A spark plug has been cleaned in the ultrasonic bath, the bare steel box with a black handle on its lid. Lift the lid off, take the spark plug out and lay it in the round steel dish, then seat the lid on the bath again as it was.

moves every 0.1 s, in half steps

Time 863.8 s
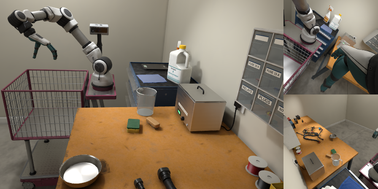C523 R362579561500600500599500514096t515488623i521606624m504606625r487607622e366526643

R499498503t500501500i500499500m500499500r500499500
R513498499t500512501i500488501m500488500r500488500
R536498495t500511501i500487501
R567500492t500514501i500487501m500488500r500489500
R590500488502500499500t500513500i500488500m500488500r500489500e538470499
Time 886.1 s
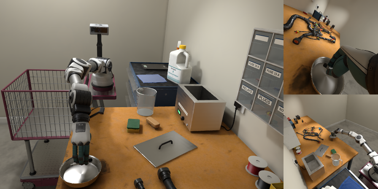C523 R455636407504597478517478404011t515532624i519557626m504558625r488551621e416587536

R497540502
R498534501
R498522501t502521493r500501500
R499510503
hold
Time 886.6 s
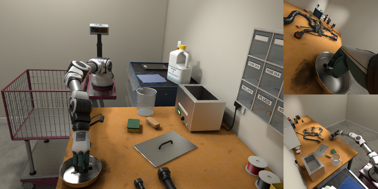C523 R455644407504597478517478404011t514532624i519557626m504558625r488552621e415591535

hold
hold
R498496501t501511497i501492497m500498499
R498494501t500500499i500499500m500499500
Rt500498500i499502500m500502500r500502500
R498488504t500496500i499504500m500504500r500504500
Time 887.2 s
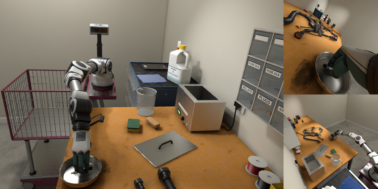C523 R455644407504597478518478404014t514530624i520558626m504559625r488553621e416591535

R498470504t501491500i499513499m500511500r500511500
R499446503500498500500t501485500i501517499m500513500r500523500
R509424508t501489500i501515499m500513500
R526416517502496499500r499513500
R552432535504492500500t500499500i501503500
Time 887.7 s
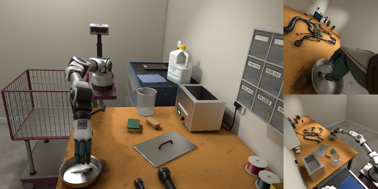C523 R458630408505598478519478404044t515517624i520576625m504575625r488576621e416584536

R575464547507488500500m500502500
R589486555509486499500
R591492554508486498500
R592496556508486498500
R591496554508486498500
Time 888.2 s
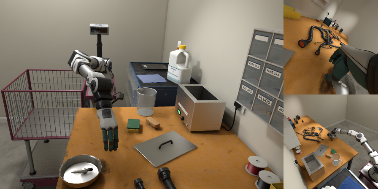C523 R481626422507599486530484406045t515517624i521577625m504577625r487577621e419576538

R595496556509486499500
R592496556509486499500
R592496556508486498500
R592496556508486498500
R591494554508486498500
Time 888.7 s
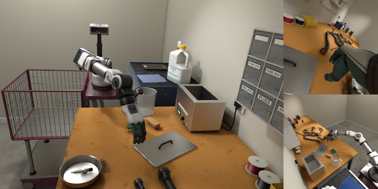C523 R506626437509599494542491410045t515517624i521577625m504577625r487577621e427573538

R595496556509486499500
R592498556509486499500
R591500554508486498500
R584514551508486498500
R577528546506486499500
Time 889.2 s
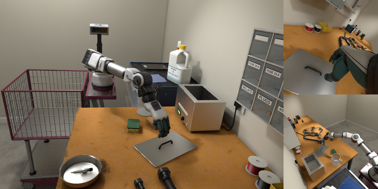C523 R530627451510599503553497415045t515517624i521577625m504577625r487577621e439574538

R557534534506488499500
R530530520504492500500
R513518511
R503504505502498499500
hold
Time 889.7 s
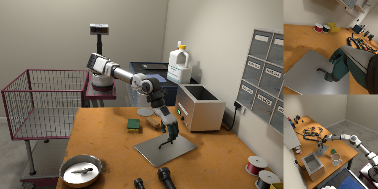C523 R539634456510599507559500419045t515517624i521577625m504577625r487577621e444578537

hold
hold
R498496501
hold
R497504502t500506500i500495500m500495500r500495500
R496518500
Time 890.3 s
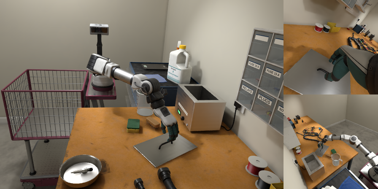C523 R539636456510599508559500419041t515519624i521575625m504575625r487574621e444579537

R496532500i500495500m500495500
R497542502t500504500i500495500m500495500r500496500
R497542502t500504500i500495500m500495500r500496500
R496534500t500504500i500495500m500495500r500496500
R497522502t500505500i500495500m500495500r500496500
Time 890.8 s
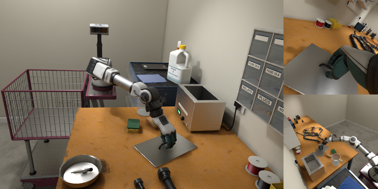C523 R539647456510599508559501419026t515526625i521567625m504567625r487568621e443583536

Rt500505500i500495500m500495500r500496500
Rt500505500i500495500m500495500r500496500
Rt500505500i500495500m500495500r500496500
R498496501t500504500i500495500m500495500r500496500
Rt500505500i500495500m500495500r500496500
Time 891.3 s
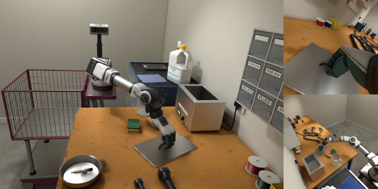C523 R539647456510599508559500419012t515533625i521559626m504559625r487562621e443584535

R498496501500502500500t500505500i500495500m500495500r500496500
Rt500505500i500494500m500495500r500496500
Rt500505500i500494500m500495500r500496500
Rt500502499i500498499m500499499r500492500
Rt500505498i500498498m500500499r500492500
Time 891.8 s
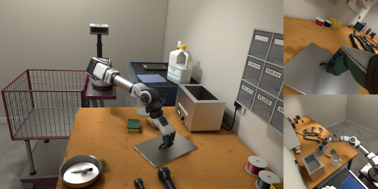C523 R539647456510599508558501419000t515538624i521553625m504553625r487554622e444584535

Rt501510496i500496497m500499498
Rt501514494i500493497m500497498
Rt501512495m500497499r501497499
Rt501510496i499492497
Rr501497499
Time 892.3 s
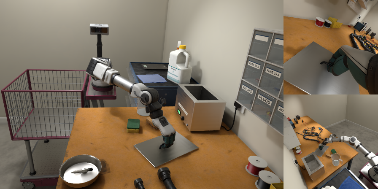C523 R539647456510599508558501419000t516543622i521553625m504551624r488550622e444584535

Rt501508497
R497492502
hold
hold
R498494501
hold
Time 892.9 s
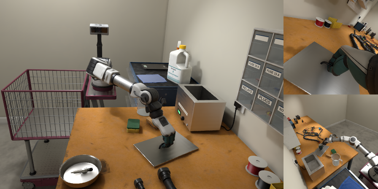C523 R539647456510599508558501419000t516542622i520553624m504551623r488549621e444584535

R498492501
R497472502
R497448502
R497426502
R498414501
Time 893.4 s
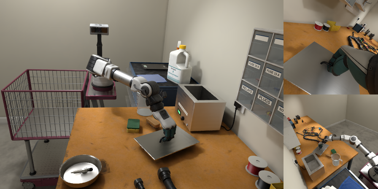C523 R539636456510599508558500419000t516542622i520553624m504551623r488549621e444580536

R499402503r500497498
R499392503
R497388502
R499390503
R503390510500496500500
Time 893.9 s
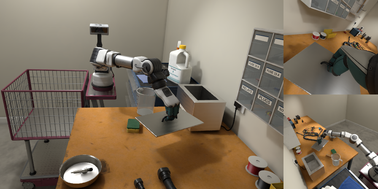C523 R539609456510599508558501419000t516542622i520553624m504550623r488548620e448570540

R509394520498492501500
R522406538498484501500
R535422556499476498500
R545448571500470500500
R550470580500466500500
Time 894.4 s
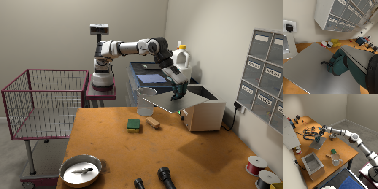C523 R548590469508599509573500432000t516542622i520553624m504550623r488548620e453562545

R553486585500464500500t500508498m500499500r500499500
R552494583502464499500
R551496581502464499500
R551496581500464500500
R553494585500464500500t501509497r501498499
